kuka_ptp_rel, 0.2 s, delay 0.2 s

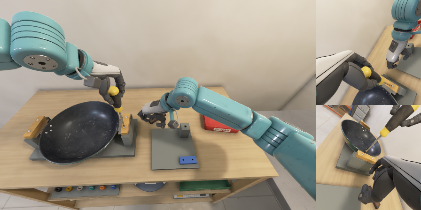R joints 62 24 -63 106 56 -71 9, 459 3 143, 0 0 -100, 48 88 0, 23, tips 16 21 106, 17 73 108, 6 44 74. L joints 122 46 -103 124 76 -63 59, 459 118 300, 0 1 -100, -90 43 0, 23, tips 15 -25 125, 25 -64 126, 6 -63 126. Torso joints 319. Base. Head -3 46. Camera 145 -4 576, 70 -4 -72, -5 -100 0

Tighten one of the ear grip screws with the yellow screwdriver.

L: PTP_REL {A1 0.86, A2 -9.18, A3 -1.01, A4 -5.93, A5 6.10, A6 -12.94, A7 23.05}
L: GRIP(7.7)
